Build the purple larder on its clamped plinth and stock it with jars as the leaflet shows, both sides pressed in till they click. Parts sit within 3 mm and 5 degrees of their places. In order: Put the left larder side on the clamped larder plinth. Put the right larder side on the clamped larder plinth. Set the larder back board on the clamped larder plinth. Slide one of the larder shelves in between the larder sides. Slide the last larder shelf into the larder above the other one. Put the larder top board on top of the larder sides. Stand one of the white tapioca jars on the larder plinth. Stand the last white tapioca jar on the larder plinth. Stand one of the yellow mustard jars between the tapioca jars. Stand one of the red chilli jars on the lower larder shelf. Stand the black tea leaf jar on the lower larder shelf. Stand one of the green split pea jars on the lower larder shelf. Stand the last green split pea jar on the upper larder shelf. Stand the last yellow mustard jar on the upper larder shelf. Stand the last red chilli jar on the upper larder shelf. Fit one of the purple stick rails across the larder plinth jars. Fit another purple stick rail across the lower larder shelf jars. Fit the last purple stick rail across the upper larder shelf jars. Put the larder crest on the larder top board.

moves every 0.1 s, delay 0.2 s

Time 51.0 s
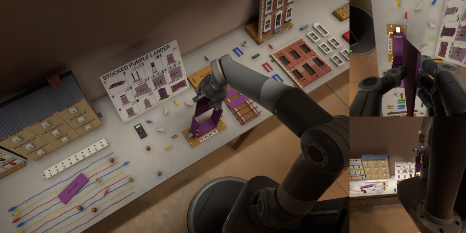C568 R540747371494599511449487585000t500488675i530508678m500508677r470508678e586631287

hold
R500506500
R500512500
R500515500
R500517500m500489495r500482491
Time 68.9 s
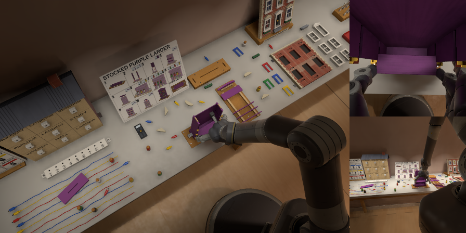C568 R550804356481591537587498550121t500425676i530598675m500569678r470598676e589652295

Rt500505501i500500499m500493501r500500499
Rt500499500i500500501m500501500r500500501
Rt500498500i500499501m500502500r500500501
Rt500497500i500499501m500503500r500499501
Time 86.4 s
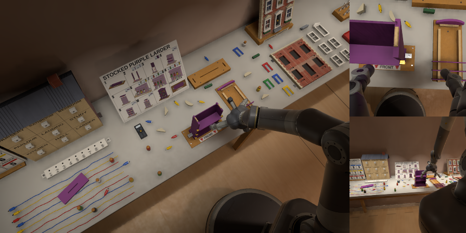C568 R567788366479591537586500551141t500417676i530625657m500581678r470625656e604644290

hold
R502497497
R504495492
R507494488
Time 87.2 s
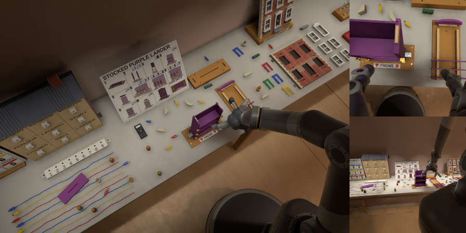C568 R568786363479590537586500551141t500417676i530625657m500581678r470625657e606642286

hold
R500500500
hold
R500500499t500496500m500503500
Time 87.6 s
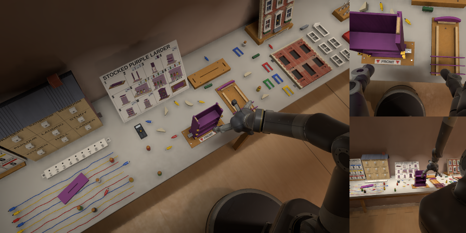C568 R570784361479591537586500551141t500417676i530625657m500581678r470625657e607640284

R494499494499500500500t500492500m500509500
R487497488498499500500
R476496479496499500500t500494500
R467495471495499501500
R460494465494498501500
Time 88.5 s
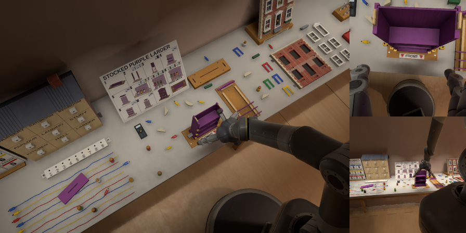C568 R548781341476594526585507553152t500407676i530625657m500590678r470625656e593637270

R457493462493498501500
R459493464494498501500
R464494467494498501500
R473495476495498501500
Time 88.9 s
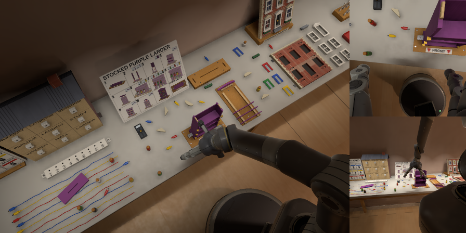C568 R530778326475595516583513554152t500407676i530625657m500590678r470625657e589637265

R482497485
R491499492
R498500497499500500500
hold
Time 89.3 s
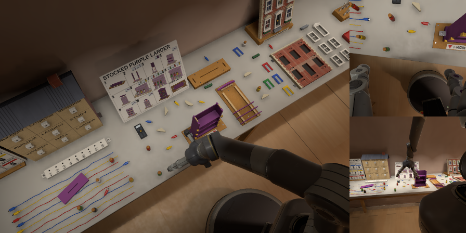C568 R518776315474596510582517554152t500407676i530625657m500590678r470625657e585637262

R500500501
hold
B506500504
B517500510
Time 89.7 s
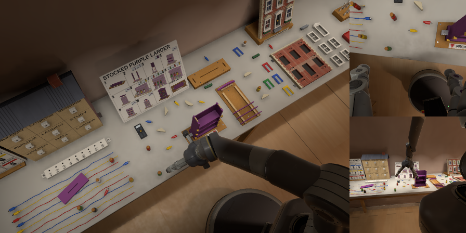C568 R517776315474596509582517554152t500407676i530625657m500590678r470625657e584637262

B530500517
B541501524
B550501531
R499500499 B557502533
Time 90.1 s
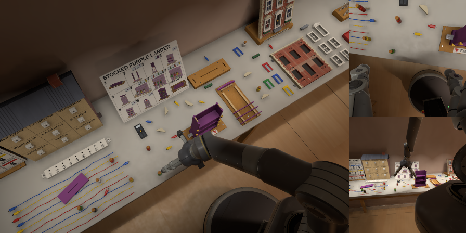C568 R509776315473596509581517557152t500407676i530625657m500590678r470625657e578637264

B561502536
B562502536
B559502534
B554502531
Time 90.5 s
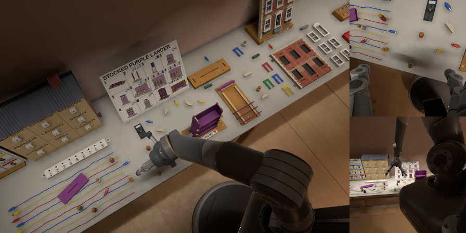C568 R475776314473596505574517566152t500407676i530625657m500590678r470625657e546637272

B547501527
B537501521
B525501515
R502499500 B512500506
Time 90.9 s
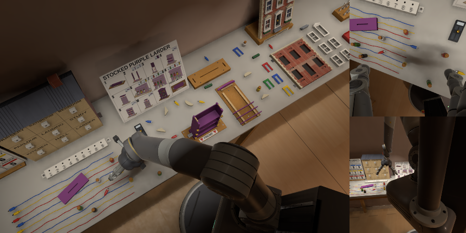C568 R451776311473596503568517571152t500407676i530625657m500590678r470625657e529637275

hold
R502499501
hold
hold
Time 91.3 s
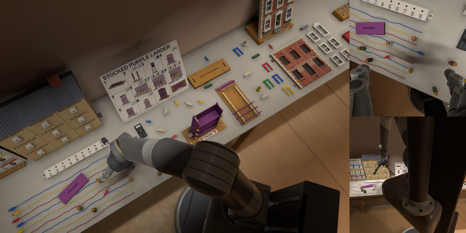C568 R443776310473596502566517573152t500407676i530625657m500590678r470625657e522637276

hold
hold
R493503497500500499500
R483508493501500498500
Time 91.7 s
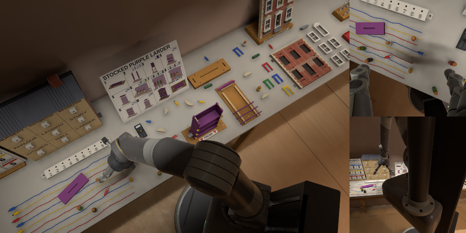C568 R444776310472596502566517573152t500407676i530625657m500590678r470625657e522637276

R471515488502500497500
R462520485502500497500
R456523482502499496500
R452524481502499496500
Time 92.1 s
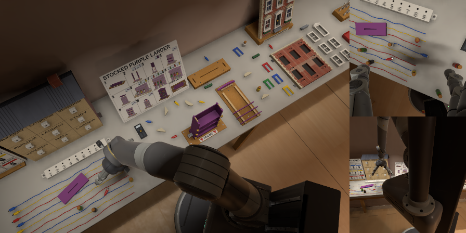C568 R434781306476597504566514574152t500407676i530625657m500590678r470625657e510644273

R451525479502500496500
R451525480503500496500
R451525480503500497500
R452525481503500497500
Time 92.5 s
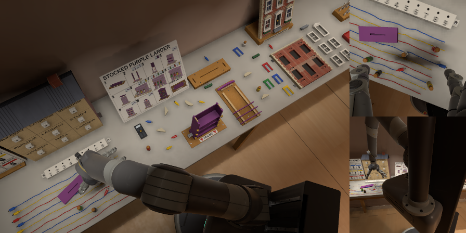C568 R416790299482598506567508574152t500407676i530625657m500590678r470625657e495655267

R456523483502500497500
R461520485502500497500
R471515489
R481509493501499500500
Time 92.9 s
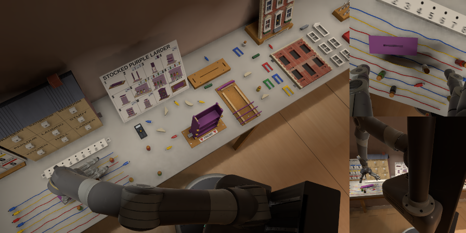C568 R393803290490599510567500574152t500407676i530625657m500590678r470625657e477681258

R492503498
hold
R500500501
hold
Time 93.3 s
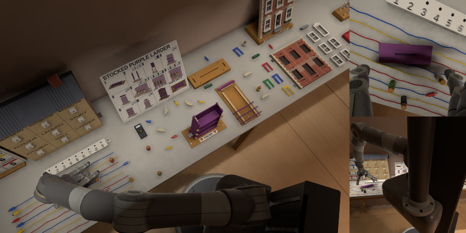C568 R386806288491599511566497575152t500407676i530625657m500590678r470625657e474687257

R499501501
R497506502
R494512504
R490520506
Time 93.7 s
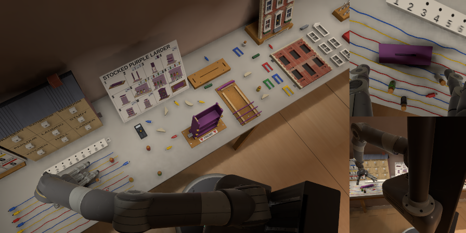C568 R385807288491599511566498575152t500407676i530625657m500590678r470625657e473688258

R487524507500501500500
R490523505
R494519503
R498515502
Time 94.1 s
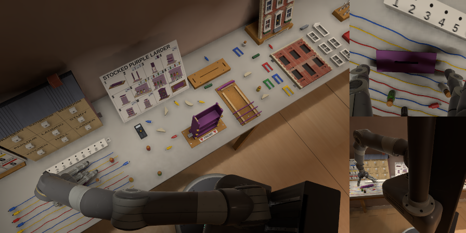C568 R381814290491599511567498574152t500407676i530625657m500590678r470625657e470697260

R499513501
hold
R500503500
hold
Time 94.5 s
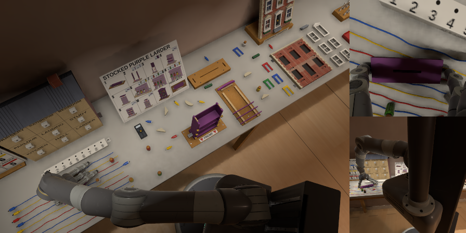C568 R380822291491599511567498574152t500407676i530625657m500590678r470625657e468703262

hold
Rt500505500m500496500
Rt500512500m500488500
Rt500504502m500495502r500499501
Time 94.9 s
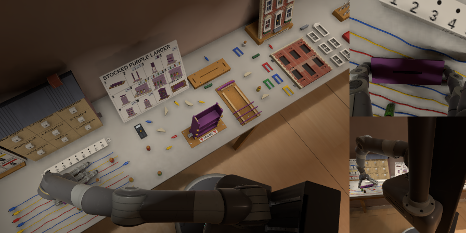C568 R380822291490599510567499574152t500407676i530625657m500590678r470625657e469703262

Rt500509503i500496503m500488504r500493506
Rt500513504i500492507m500483504
Ri500492507r500493506
Ri500492506r500492506
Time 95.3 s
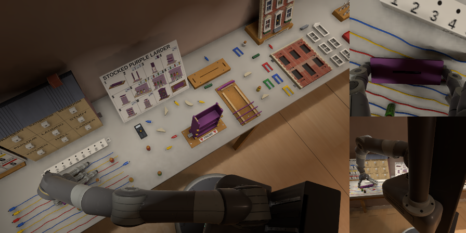C568 R379821291490599510567499574151t500410676i530624658m500584679r470624658e469703262

R502504500500500499500i500492506r500492506
R502502500t500513503i500493505r500492506
R501496500i500492505r500492505
R501488500i500493505r500492505
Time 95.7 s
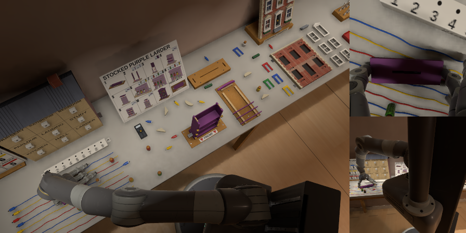C568 R379821291490599510567499574147t500412676i530613666m500582679r470614666e468703262

R501483499i500494504m500484504r500492505
R501484499i500495503r500492504
R500490500i500500499m500483504
Rt500510503i500501499m500482504
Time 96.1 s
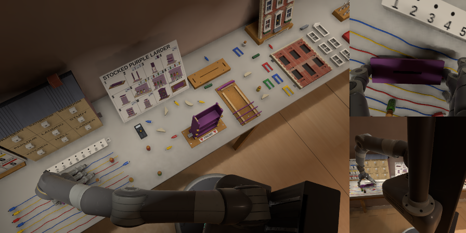C568 R380817291491599510567498574147t500413676i530606671m500583679r470605672e469700261

Ri500499500r500496502
Ri500495503r500496502
R501499501
R506496507
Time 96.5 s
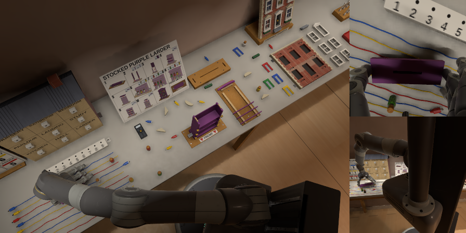C568 R380815291491599511567498574147t500413676i530605672m500583679r470598675e470699261

R512492515
R520485526
R527480535500501500500
R532477541
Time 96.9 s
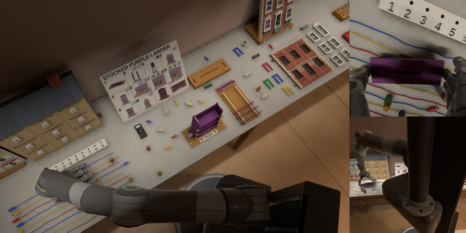C568 R382813294491599511567498574147t500413676i530599675m500583679r470595676e471695262

R534476543e517466523
R535475544500501499500e518468524
R535475544
R534475545500501499500
